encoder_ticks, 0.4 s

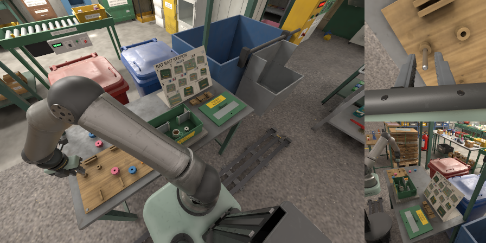R joints -31 44 19 95 -19 44 80, 432 395 62, 0 0 -100, -34 -94 0, 28. Torso joints 528. Base. Camera -8 107 722, 48 -34 -80, -58 -82 0
1691,2550,2269,3129,1829,2550,2954,28,528,0,0,2048

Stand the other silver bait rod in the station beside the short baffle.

1693,2548,2270,3128,1830,2552,2952,0,528,0,0,2048
